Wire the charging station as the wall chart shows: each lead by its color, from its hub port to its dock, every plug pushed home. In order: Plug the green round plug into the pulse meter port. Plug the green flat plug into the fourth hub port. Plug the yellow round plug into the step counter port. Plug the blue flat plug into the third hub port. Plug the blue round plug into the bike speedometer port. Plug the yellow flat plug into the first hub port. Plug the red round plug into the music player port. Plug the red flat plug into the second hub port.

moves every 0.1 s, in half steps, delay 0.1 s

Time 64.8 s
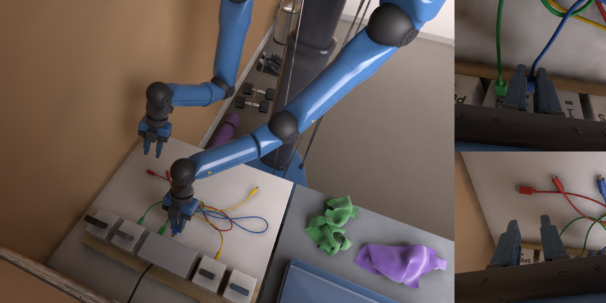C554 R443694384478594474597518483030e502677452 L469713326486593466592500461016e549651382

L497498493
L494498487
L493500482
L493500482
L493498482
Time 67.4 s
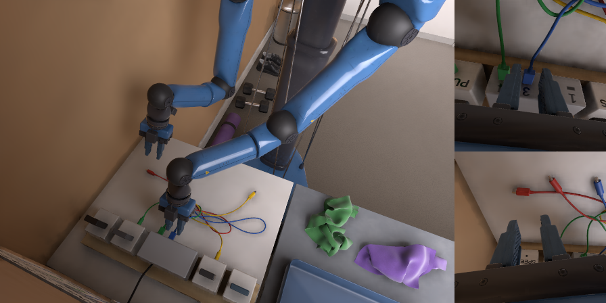C554 R445695383478594475593513466030e503677452 L469705324485593466592500461027e550653382

R525512495491566482500 L588470531504510501500
R527514495491570482500 L604486532504512501504
R528514493491572482500 L608492533504512501500
R526512493491572482503 L608490531502510500500
R526512493491570484500 L608490533502512500500
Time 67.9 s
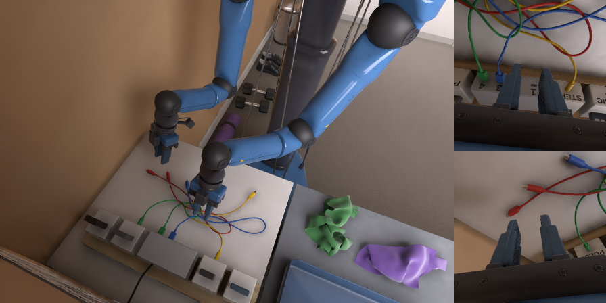C554 R452699381480596481554495416030e504677452 L494698333481593470588503452029e573669391

R527514495491570484500 L608492533504512501500
R527514495491572484500 L610492534504512501500
R525514495492572486495 L606492533502512500500
R525514495492572486500 L600492530502510500500
R528514493492574486500 L585492525502508500503
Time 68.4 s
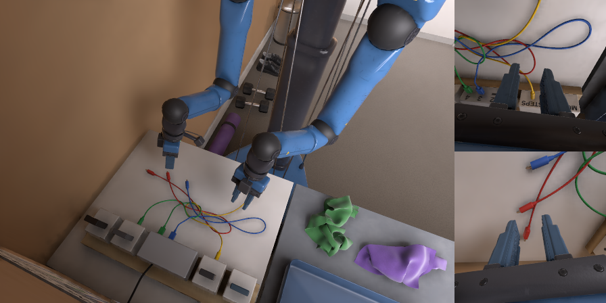C554 R459703380482597486488484402033e505677452 L523695342476593474582505442031e595677402

R526514493494574489500 L564494519502506498500
R526512493494572489500 L538498512502504498500
R525512495494572491500 L515500505
R525514495494574491500 L504500501500500500503
R525514495494574491500 L500500500500500500503
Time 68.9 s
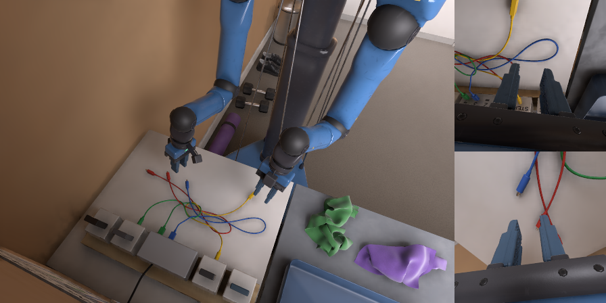C554 R466706378485598492426483435028e506677451 L535694345475594476579506439031e601678406

R525512495495568493500 L500500500500500500503
R524512494497562493500 L500500500500500500503
R517510495497552495500 L500500500500500500496
R511506496496536497500
R509504498498522498500
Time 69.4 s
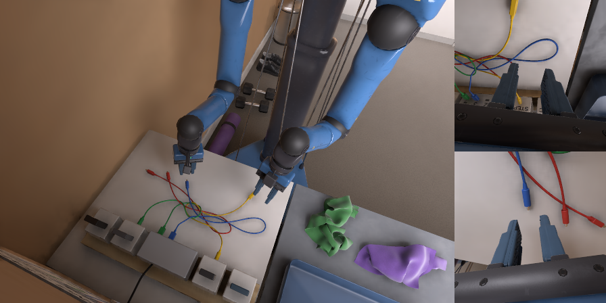C554 R472710376487599496402486486028e507677450 L535694345474594476579506439034e601678406

L500500500500500500506
hold
hold
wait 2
R498506491511498498497
R497516483519494496494
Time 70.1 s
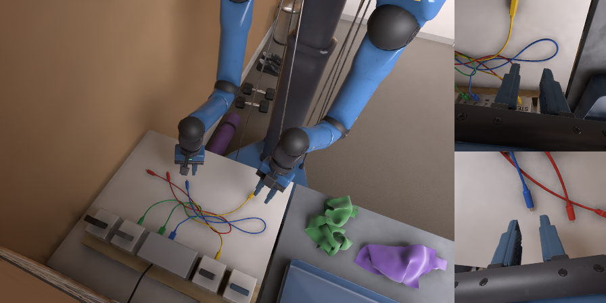C554 R473710376488599497401488492028e506676447 L535694345474594476579506439030e601678406

R497526473522492494500 L500500500
R496532469520492494492
R496532477520494494500
R498532487518496493500
R500530498515498495500
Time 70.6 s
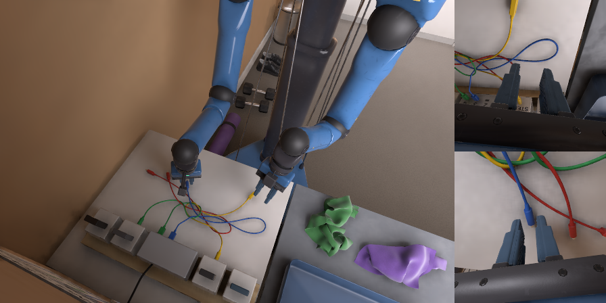C554 R472718369493598517401496484020e502672433 L535694345474594476579506439030e601678406

R502528502513500496500
R502518502509500498500
hold
hold
R500498500498500500480
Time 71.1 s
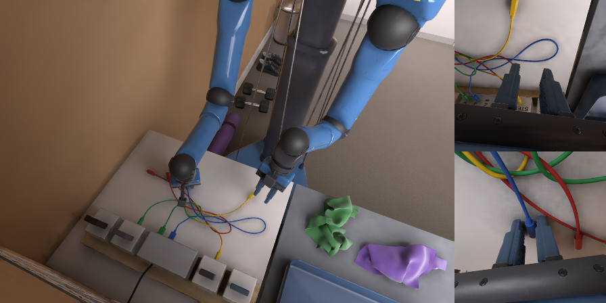C554 R472723370496597525401500484020e501671430 L535694345474594476579506439030e601678406

hold
hold
R500500500
hold
hold
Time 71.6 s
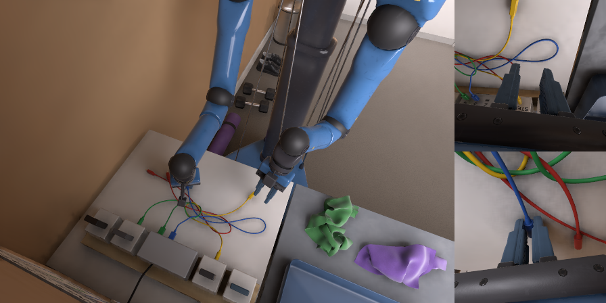C554 R472723370496597524401500484011e501671431 L535694345474594476579506439030e601678406

hold
hold
R499476496485500505500
R498450491469498510500
R494432491465494512500
R488424489467486510500
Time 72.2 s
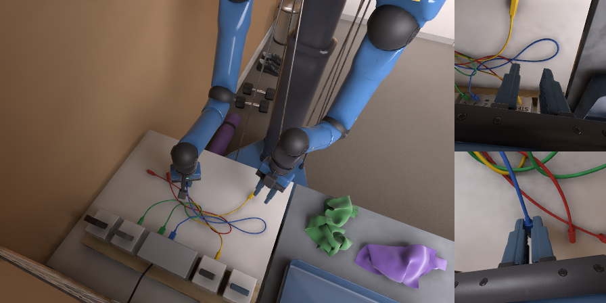C554 R471714368490599506402491482011e503673438 L535694345474594477579506439030e601678406

R476436487480468508500
R464458485495450507500
R458478484506442503500
R458490484510438502500
R458498484512436500500
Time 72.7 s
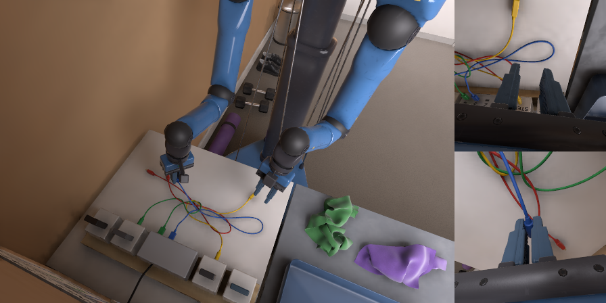C554 R462704364486599495420486442010e500673436 L535694345474594476579506439030e601678406

R458500486513436498500
R460500486513438496500
R460500486513438496500
R460500486511436494500
R460500486509436494500
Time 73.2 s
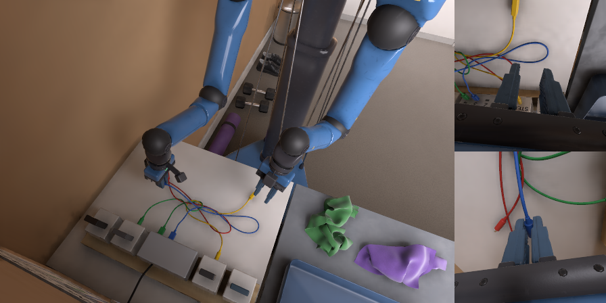C554 R451704360491600500467498405010e492668427 L535694345474594476579506439030e601678406

R458500484503436496500
R456500483496436501500
R459500482493438503500
R459498482493438505500
R457500481493436507500
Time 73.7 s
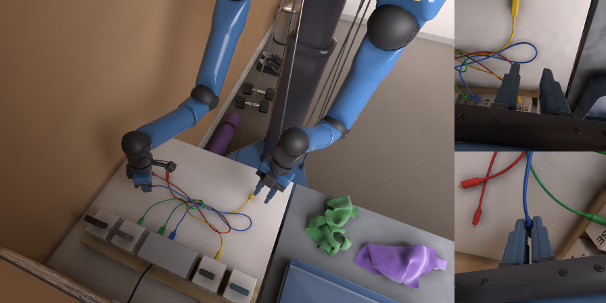C554 R439704355492600494527496404010e486664424 L535694345474594476579506439030e601678406

R457500481493436507500
R457500481494438509500
R459500482494438511500
R459500480494438511500
R459502482494440511500
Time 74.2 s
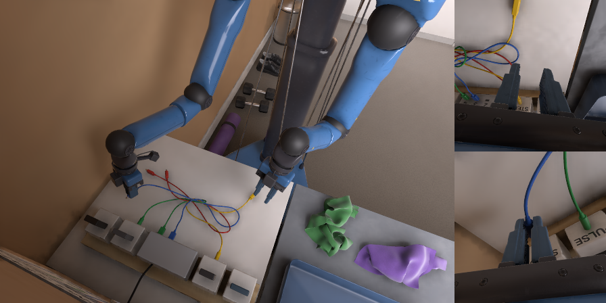C554 R427705350491598483577496436010e480661422 L535694345474594476579506439030e601678406

R463510481494450511500
R469518480496462509500
R480526478497478506500
R488528479
R496518489500498502500
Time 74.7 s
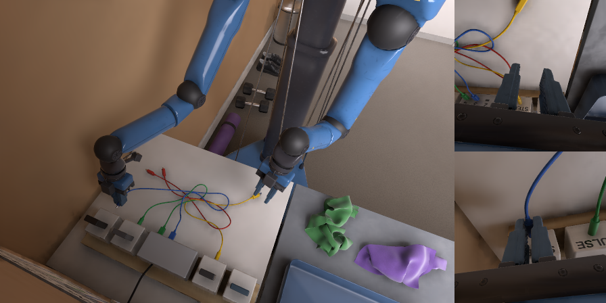C554 R420710344491597477592499461010e476658420 L535694345474594476579506439030e601678406

hold
hold
hold
R500500500
hold
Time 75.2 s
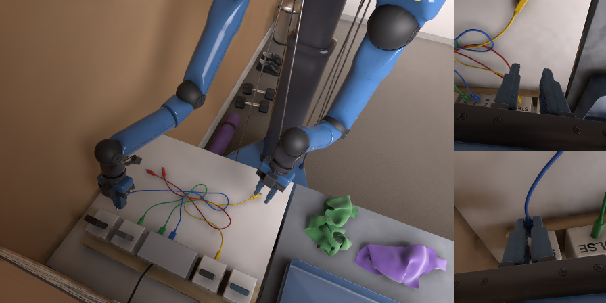C554 R420711344490597477592500462010e476657419 L535694345474594476579506439030e601678406

hold
hold
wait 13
R497498493
R494498487
R493498482
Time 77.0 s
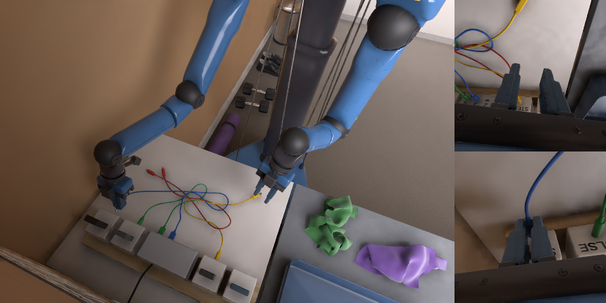C554 R419711342490597477592500462010e475656418 L535694345474594476579506439030e601678406

R495500485
R493500484
R493500484
R493500482
R493500482
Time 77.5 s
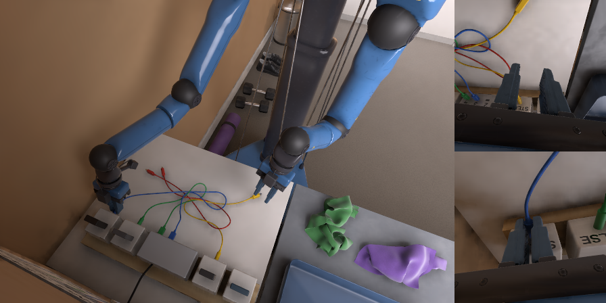C554 R418711339491597478592500462010e473652414 L535693346474594476579506439030e601678406

R493500484
hold
R497500493
R500500500
R502500502
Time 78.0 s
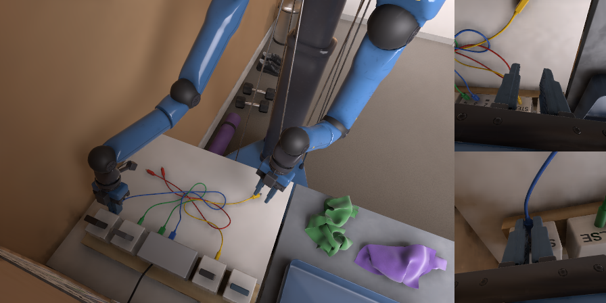C554 R418711339490597478592500462011e473652415 L535694345474594476579506439030e601678406

R503500505
R503500505
hold
hold
R503500505500500498515
R503500505500500498511
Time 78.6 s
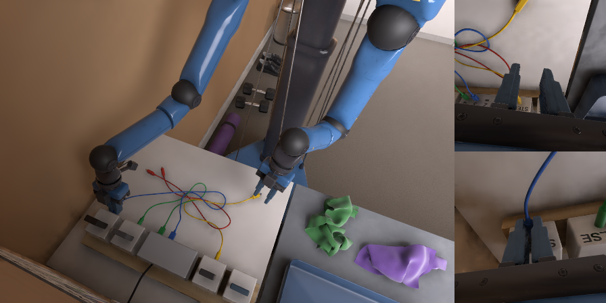C554 R418711339490597476592500461010e473653415 L535694345475594476579506439030e601678406

hold
hold
hold
hold
R501488504 L508496500
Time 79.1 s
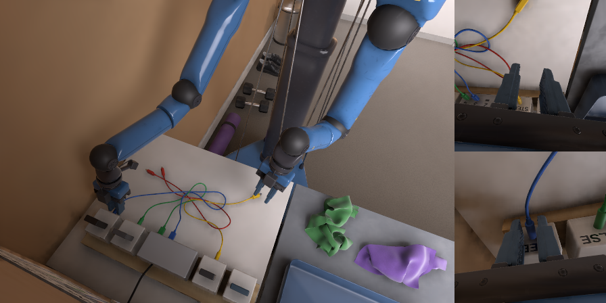C554 R418711340491597477592500461021e473653416 L535694345474594476579506439030e601678406

R504466511 L527492499498500500500
R521454518502492502500 L547488501494500499500
R548456524503476505500 L565482500493498497500
R577472525505460507500 L575480500493498497500
R597492523506446511500 L577480501492498498500
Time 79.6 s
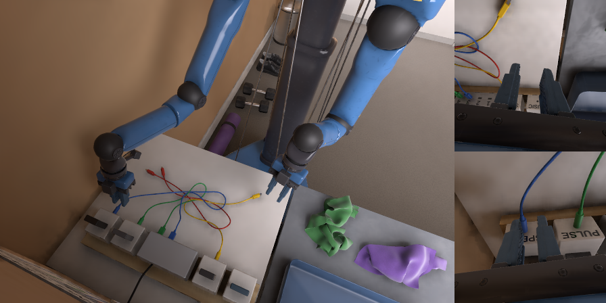C554 R428701344491597477597504477021e480660421 L549690345476593472580502440030e607678412

R610508520506436511504 L565484500492498498500
R612512520506434511500 L547488501494500497500
R612510522506434511500 L529492499496500497500
R612510522506434511500
R612510520504434513500 L502500500
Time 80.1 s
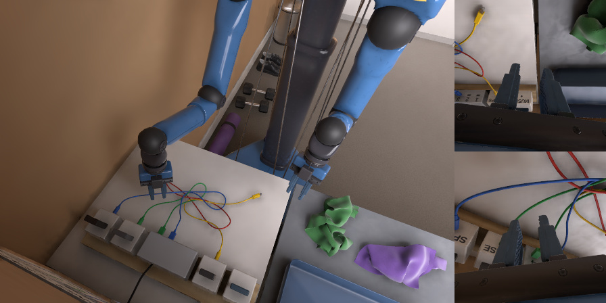C554 R458703350493597477592515537026e496670431 L560687345477592468580499440030e611677419

R612510520504434513500
R614510522504434511500
R614510522504434511500
R612510522504434511503
R610510521504434511500
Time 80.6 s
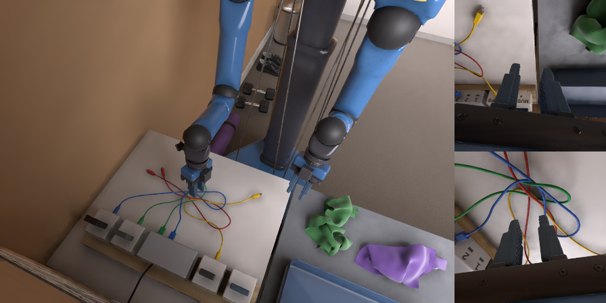C554 R489706355496597477550522584026e507675442 L560687345477592468580499440030e611677419

R610510521502436511500
R612508520502436511500
R612508520502434513503
R610508521500434512497
R606508519500438510500
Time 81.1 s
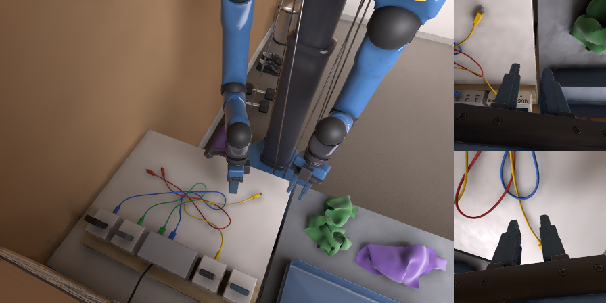C554 R519708361498597477489523597028e514677450 L560687345477592468580499440030e611677419

R599508517502444509500
R580506516501452506500
R559504512499464504500
R535504507500480502500
R514502501500492500500
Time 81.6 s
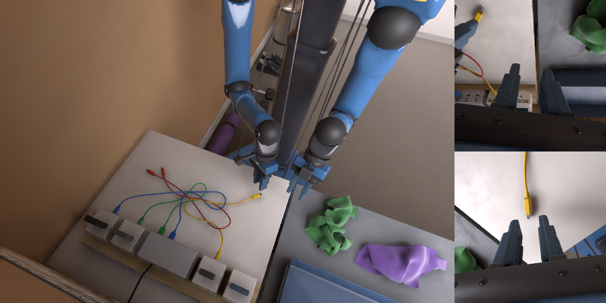C554 R538710364500597477451520585025e516677451 L560687345477592468580499440030e611677419

hold
hold
hold
R500516492503512496503
R499532484503520494496
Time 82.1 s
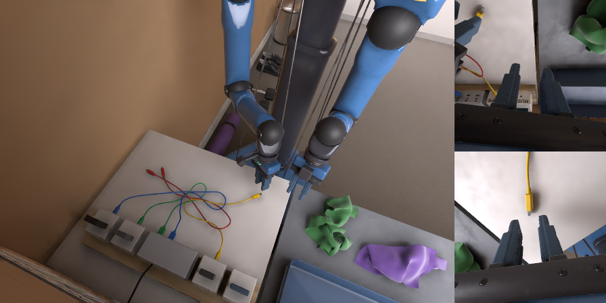C554 R539711364501598478454520586025e516677450 L560687345477592468580499440030e611677419

R499538484503518494500
R500538490503512496500
R499536496500508498506
R500530498
R500518500
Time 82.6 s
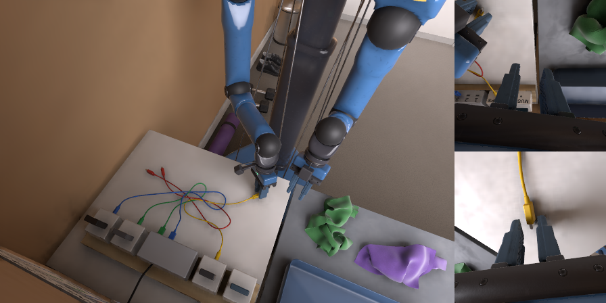C554 R539721361502598479464520591021e516677449 L560687345477592468580499440030e611677419

hold
hold
R500500500500500500478
hold
hold
hold
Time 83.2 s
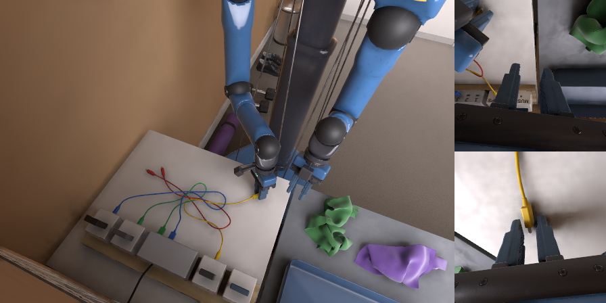C554 R539722361502598479464520591009e516677449 L560687345477592468580499440030e611677419

hold
hold
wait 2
R500476502
R500450500
R497430495501506496500
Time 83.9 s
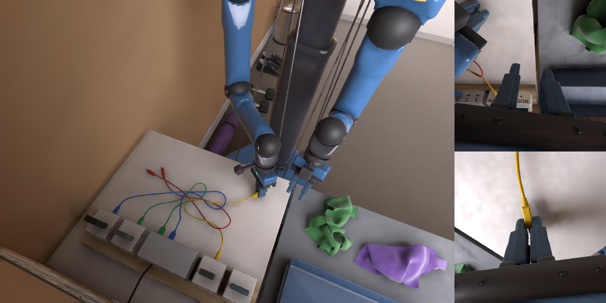C554 R539717361502598479464520591009e517676449 L560687345477592468580499440030e611677419

R489424492502514490500
R479440484501528482500
R468462477503540474500
R464480475504546470500
R463492472506548471500
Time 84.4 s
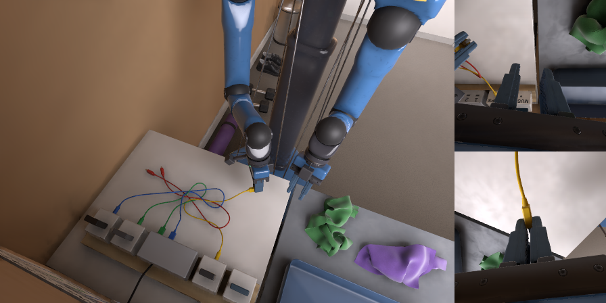C554 R532703356514597479496522597009e515675443 L560687345477592468580499440030e611677419

R463498472508548471500
R463498472508548469500
R463498472510546469500
R463498472512546468500
R463498472514546468500
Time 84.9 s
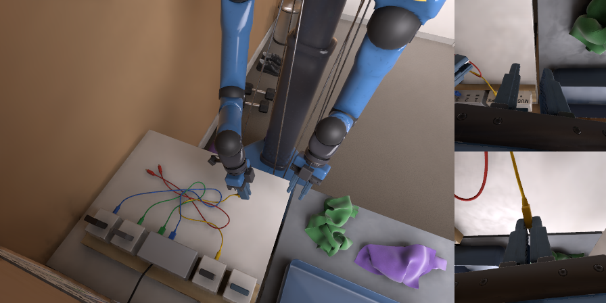C554 R522703349533592477544507590009e510674438 L560687345477592468580499440030e611677419

R464500475516544469500
R464498475518544469500
R462498474520544469500 L496500499
R463496472523542468500 L474502495503498507500
R463498472523540468500 L449506492506494513500
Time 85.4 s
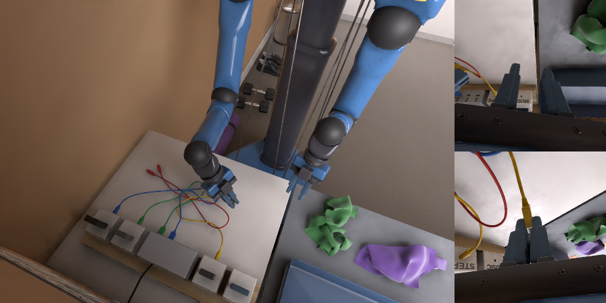C554 R512703341550583476574474563009e503671431 L558687345476592468580501440030e611678418

R461498472525540468500 L419510486510490520500
R460496474527538469500 L398514482513488527500
R462496474528538469500 L386514480517488530500
R462498474531538467500 L382514479518488532500
R463496472531536467500 L382512479518488532500
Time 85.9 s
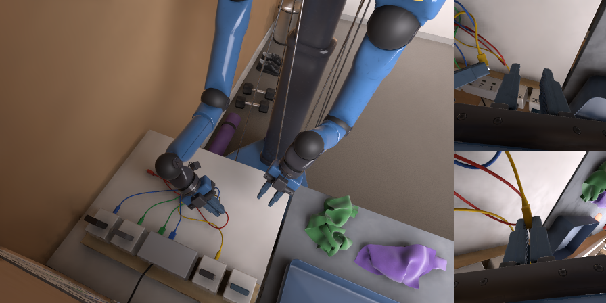C554 R501702334565571475576439522009e494666422 L530691340457587477583527451030e602678406

R463496472531532467500 L383512481519488530500
R462496474532530470500 L387512482517488528500
R464496477532528472500 L394510481517490528500
R473496482525522478500 L417506486514492523500
R482496488517514485500 L445504491509494516500
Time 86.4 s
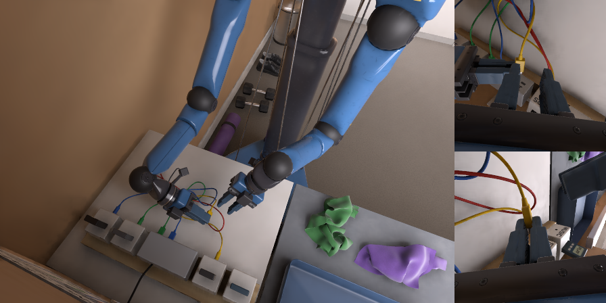C554 R491701327577559474556419483009e484657413 L501695335439578485577554466030e591676397

R493498495509508494500 L472502497504498509500
R498498500502502498500
hold
R500498500
hold
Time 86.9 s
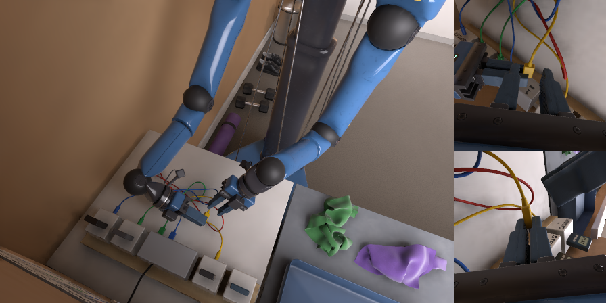C554 R490701327578557474553418478009e483655411 L498695335437576486576557468030e590675396

L498500500500500500503
L490510498
L482520497498500502497
L480524498
L482522499
L482520497
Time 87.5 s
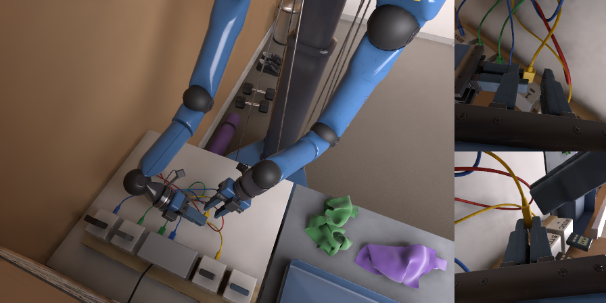C554 R490701327578557474553418478009e483655411 L494699334436575486575557468027e589675395

L484518497
L492510498
L498502500500500500473
hold
hold
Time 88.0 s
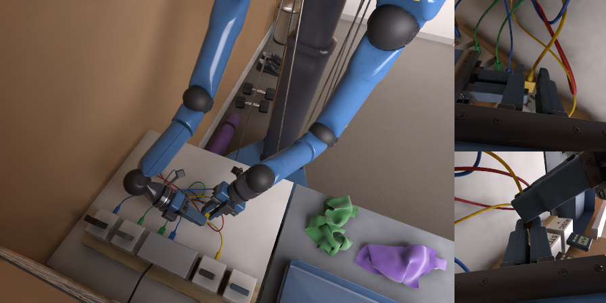C554 R490701327578557474553418478009e483655411 L491702334436576486575557468016e587674394

hold
R500500500500500500514
R500500500500500500511
hold
hold
R498496502
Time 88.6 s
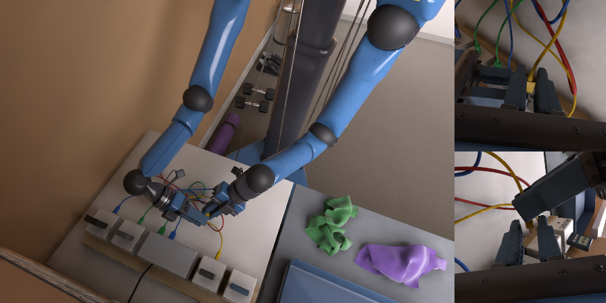C554 R490701327578557474553418478022e483655411 L491702334436576486575557468016e587674394

R482486507
R462474515
R446468528500500508500
R438470545498500520500 L500500500498500498500
R439484563497500534500 L497502493496500489500
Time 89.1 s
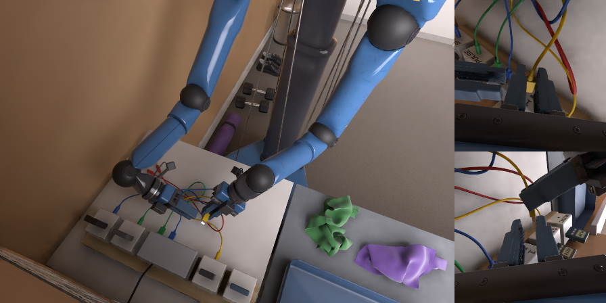C554 R479695333573563473559422478020e480657415 L491703334437576485576557467016e587674394

R442498576497500548504 L495504485492500480500
R443504583496500554500 L492508476486500467500
R441502582493498558506 L492512470482498456500
R439502582493498558500 L490512466481498451500
R439502582497498556508 L489512463481500451500
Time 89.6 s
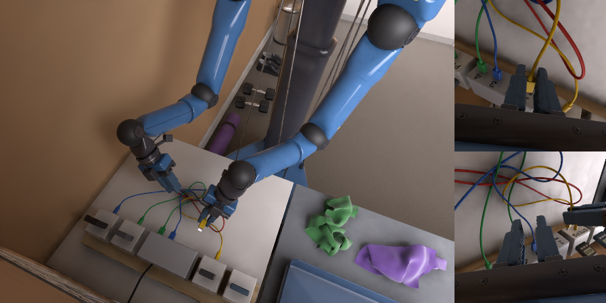C554 R463695355534589469589459481020e489669433 L489705327464590474589525462016e574669388

R441500584502498553500 L488516465486500458500
R443498585505498550509 L490522467490498469500
R443498583507498548500 L493526474493500484500
R444496579507498548500 L494526480497500495500
R455496565504498540500 L498518489
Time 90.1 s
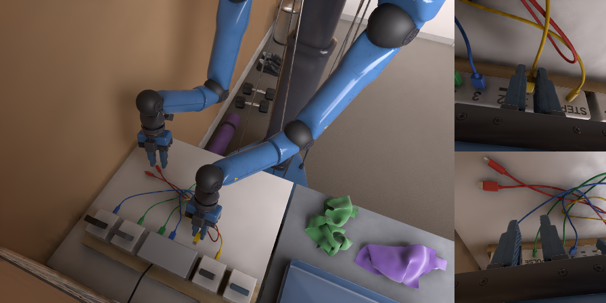C554 R447694377491596472598504482029e498675448 L486712319486593465592499461016e562661382

R469496545504498529500
R483498523503500517500
R495500507501500506504
hold
hold
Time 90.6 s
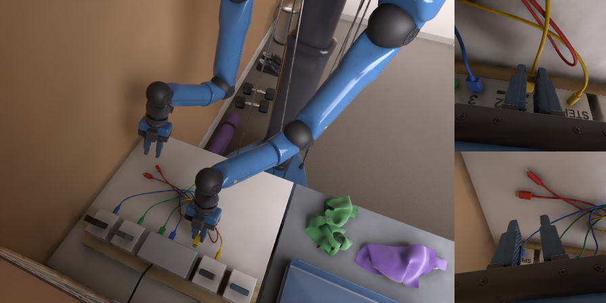C554 R443694384478594474597518483029e502677452 L486713318486593465592500462016e562661382

hold
R500500500500500500504
R500500500500500500497
hold
hold
